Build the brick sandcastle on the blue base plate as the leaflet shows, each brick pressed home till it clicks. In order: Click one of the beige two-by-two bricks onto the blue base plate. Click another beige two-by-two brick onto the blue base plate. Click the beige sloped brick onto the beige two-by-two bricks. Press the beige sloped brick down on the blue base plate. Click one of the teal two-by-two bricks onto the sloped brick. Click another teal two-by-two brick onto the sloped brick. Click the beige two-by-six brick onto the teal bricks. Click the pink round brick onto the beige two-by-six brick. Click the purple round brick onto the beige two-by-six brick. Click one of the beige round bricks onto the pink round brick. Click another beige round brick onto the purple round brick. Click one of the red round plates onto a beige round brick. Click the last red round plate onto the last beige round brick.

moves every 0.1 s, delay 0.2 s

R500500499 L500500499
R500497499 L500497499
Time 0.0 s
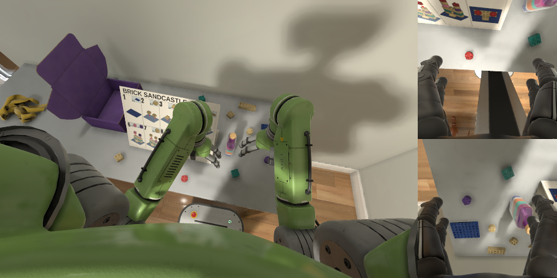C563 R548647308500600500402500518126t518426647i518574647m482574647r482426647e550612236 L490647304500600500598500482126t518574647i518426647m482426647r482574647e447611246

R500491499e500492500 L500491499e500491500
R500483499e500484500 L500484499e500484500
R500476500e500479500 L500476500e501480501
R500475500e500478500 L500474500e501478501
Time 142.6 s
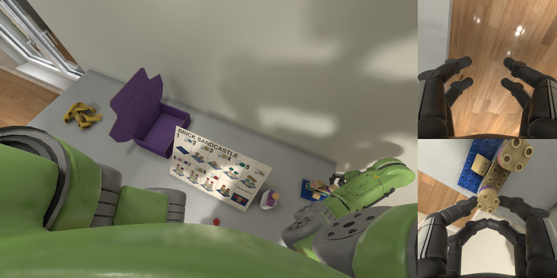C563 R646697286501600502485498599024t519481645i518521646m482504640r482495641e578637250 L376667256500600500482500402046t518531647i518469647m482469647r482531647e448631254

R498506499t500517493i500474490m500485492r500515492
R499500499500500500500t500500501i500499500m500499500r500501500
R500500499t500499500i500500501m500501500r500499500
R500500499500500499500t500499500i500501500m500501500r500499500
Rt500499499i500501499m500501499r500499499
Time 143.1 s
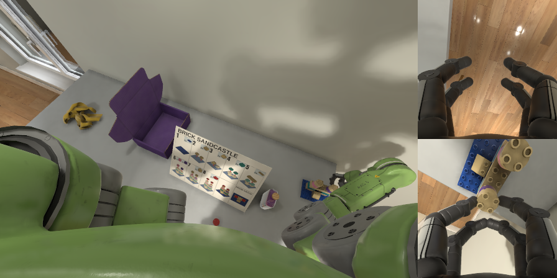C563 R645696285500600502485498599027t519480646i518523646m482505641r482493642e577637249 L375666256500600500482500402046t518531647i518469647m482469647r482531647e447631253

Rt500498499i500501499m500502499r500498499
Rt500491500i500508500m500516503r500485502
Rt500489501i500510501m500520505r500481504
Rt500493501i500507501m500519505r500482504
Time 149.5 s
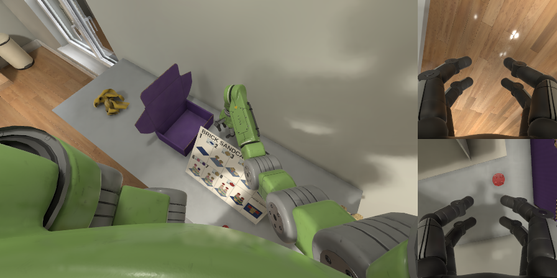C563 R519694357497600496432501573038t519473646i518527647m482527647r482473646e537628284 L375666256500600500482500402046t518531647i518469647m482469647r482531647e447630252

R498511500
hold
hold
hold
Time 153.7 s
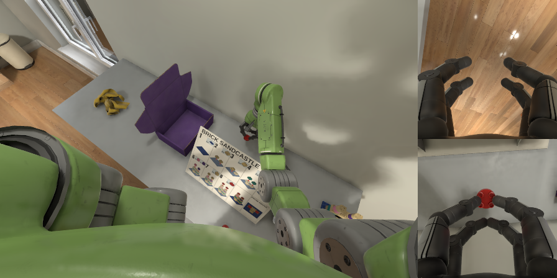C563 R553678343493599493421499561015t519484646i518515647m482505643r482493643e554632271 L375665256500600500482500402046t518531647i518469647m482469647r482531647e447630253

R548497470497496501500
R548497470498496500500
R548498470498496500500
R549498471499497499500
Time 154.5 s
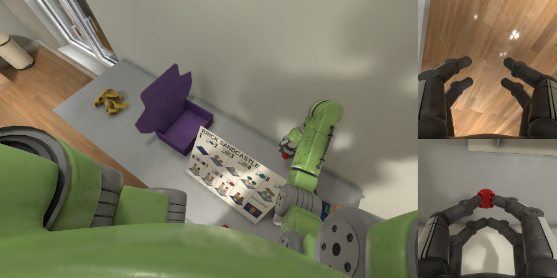C563 R593676318491599489415499553015t519484646i518515647m482505643r482493643e563630259 L375665256500600500482500402046t518531647i518469647m482469647r482531647e447630253

R550500474502499497500
R549500473503499497500
R549499472503499497500
R547500469503499497500
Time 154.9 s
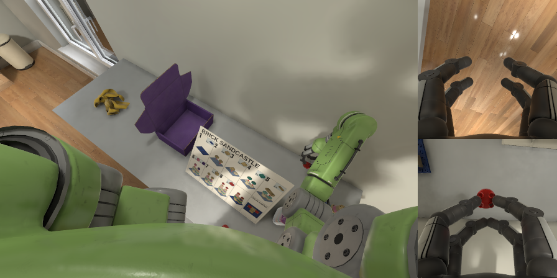C563 R614676308494599492414499551015t519484646i518515647m482505643r482493643e569630256 L375665256500600500482500402046t518531647i518469647m482469647r482531647e447630253

R544500466503500497500
R539500461503500497500
R533500456503500497500
R523501451503500497500
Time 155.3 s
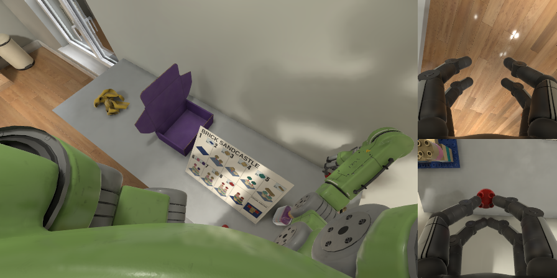C563 R633676294497600497414499551015t519484646i518515647m482505643r482493643e574630252 L375665256500600500482500402046t518531647i518469647m482469647r482531647e447630253

R513504449
R507512455501500499500
R504520466500500499500
R502522481t500510497i500484494m500495498r500505498
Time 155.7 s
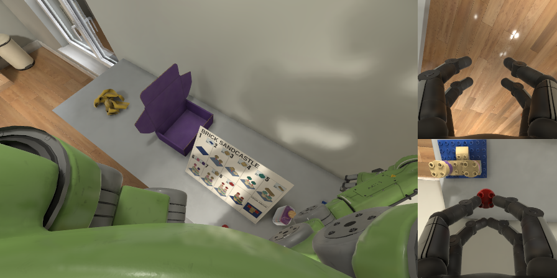C563 R642678274500600501414499550015t519484646i518515647m482505643r482493643e572632244 L375665256500600500482500402046t518531647i518469647m482469647r482531647e447630253

R501517493t500506498i500489496m500499500r500501500
R500509499t500505499i500491497m500501501r500499501
R499503500t500505498r500499500
hold
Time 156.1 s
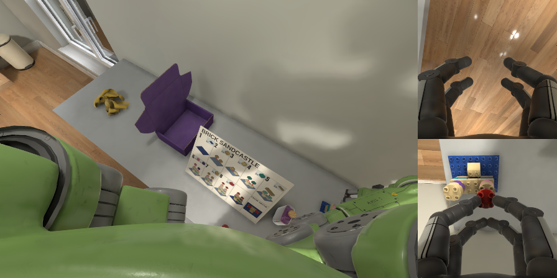C563 R643686267500600501414500550015t519484647i518515647m482506644r482493644e571635243 L375665256500600500482500402046t518531647i518469647m482469647r482531647e447630253

hold
hold
hold
R499503500499498502500
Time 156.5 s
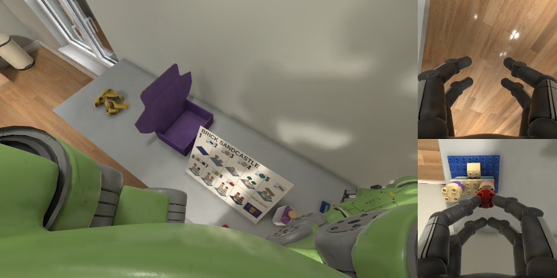C563 R643686267500600501414500550015t519484647i518515647m482507644r482492644e571635243 L375665256500600500482500402046t518531647i518469647m482469647r482531647e447630253

R499506500498497503500
R500507500
R500506500
R499505500
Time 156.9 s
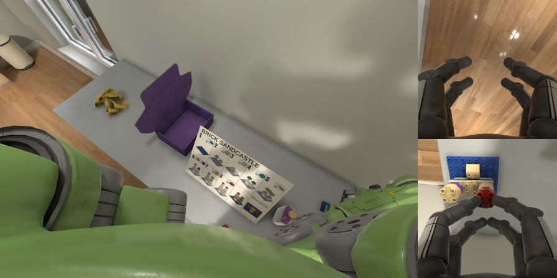C563 R642688267498600499412498548015t519484647i518515647m482507644r482492644e572635243 L375665256500600500482500402046t518531647i518469647m482469647r482531647e447630253

R499505500
R499507499500500500500
R499511499t500504499i500491497m500498499r500502499
R498515499t500505498i500489495m500496498r500504498
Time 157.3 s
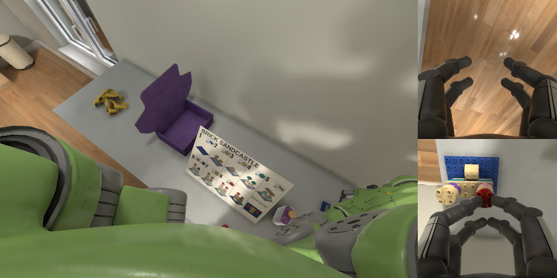C563 R643690268498600499412499548011t519486645i518514647m482507644r482492644e572635243 L375665256500600500482500402046t518531647i518469647m482469647r482531647e447630253

R498516499t500506498i500487495m500495497r500506498
Rt500507498i500485494m500494497r500507497
Rt500508498i500483494m500493497r500508497
Ri500483493m500492496r500508496
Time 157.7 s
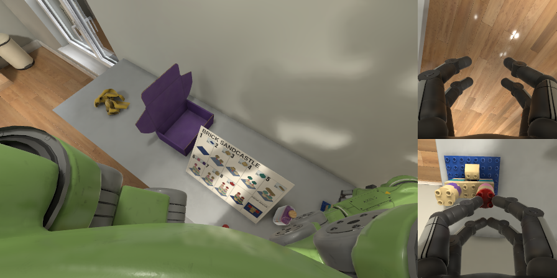C563 R644691268499600498412500548012t519487644i518515646m482506643r482493644e574636244 L376666256500600500482500402046t518531647i518469647m482469647r482531647e448630254

hold
R498514499m500493497r500507497
R498507499501500501500t500502499i500490496m500500499r500500499
R499500499501500500500t500491502i500505500m500514503r500486503
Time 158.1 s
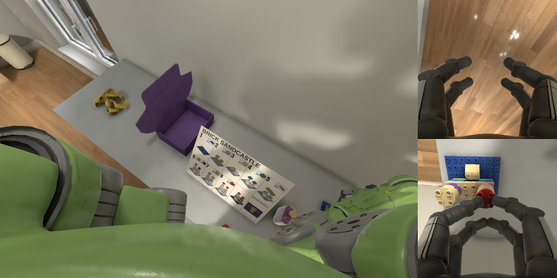C563 R644691268499600498412500548012t519487644i518515646m482505643r482494643e574635244 L376666256500600500482500402046t518531647i518469647m482469647r482531647e448630254

R500498499t500483502i500515500m500524503r500477503
Rt500482502i500518501m500523503r500478503
R499498500t500487501
R499497500t500496500i500506500
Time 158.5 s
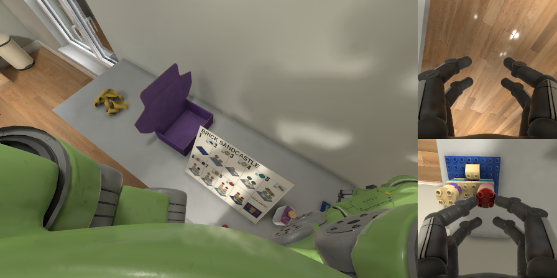C563 R642690267499600498412500548036t519473646i518525646m482524646r482475646e571635243 L375665256500600500482500402046t518531647i518469647m482469647r482531647e446630253

hold
R500498499t500501500
hold
hold
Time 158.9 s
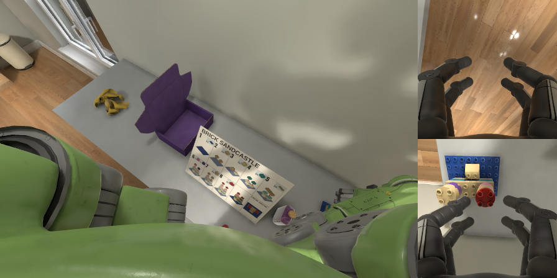C563 R643689268499600499412500548046t519469646i518531646m482530647r482470647e572635243 L375665256500600500482500402046t518531647i518469647m482469647r482531647e447630253

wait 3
R499500500
hold
R499500500
hold
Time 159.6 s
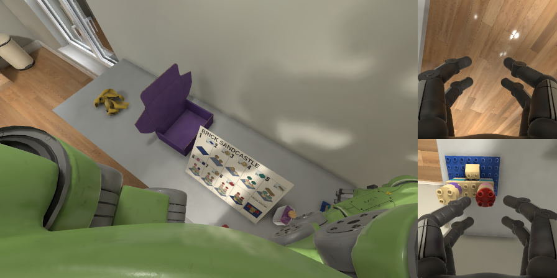C563 R643690268499600499412500548046t519469646i518531646m482530647r482470647e571635243 L375665256500600500482500402046t518531647i518469647m482469647r482531647e447630253

hold
R499491500t500502500i500498500m500497500r500503500
R498482500t500501500
R494473503500501499500t500505499i500492499m500492498r500508498
R486469507t500503500i500497500m500498500r500502500
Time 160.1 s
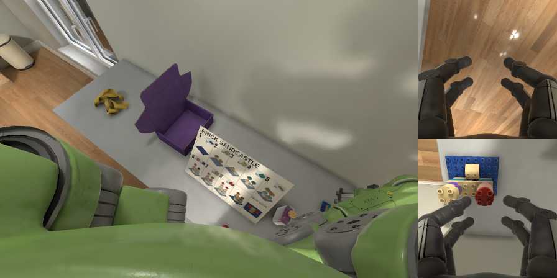C563 R642686268499600499412500548044t519470646i518530646m482529647r482471646e571635243 L375665256500600500482500402046t518531647i518469647m482469647r482531647e447630253

R476470513501502500500t500504499i500495499m500495499r500505499
R468474518t500500501i500501501m500502501r500498501
R463479523
R461484524
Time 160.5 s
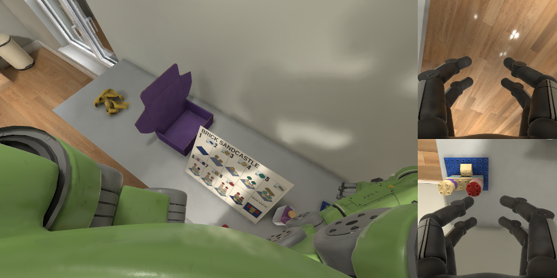C563 R633674273500600500414500550035t519474646i518525646m482524646r482476646e566632243 L375665256500600500482500402046t518531647i518469647m482469647r482531647e447630253

R465489522499499501500
R471492520499498502500
R480494515
R487496510500499501500
